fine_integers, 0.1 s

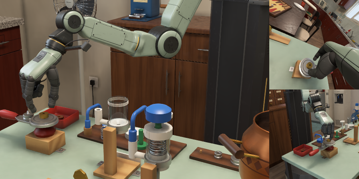R 714 -133 137, 0 0 -100, 100 -3 0, 23, tips 19 27 149, 19 86 150, 8 52 90, -14 48 79. Camera 1268 853 563, -65 -69 -33, -73 69 0
71448,-13276,13735,22554,21816,-19,2345,1910,2655,14887,1949,8591,15005,828,5230,8952,-1378,4830,7921

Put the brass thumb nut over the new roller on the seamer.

71293,-12859,12523,22572,21867,-8,2376,1927,2695,14891,1938,8545,15003,822,5246,8981,-1379,4822,7863
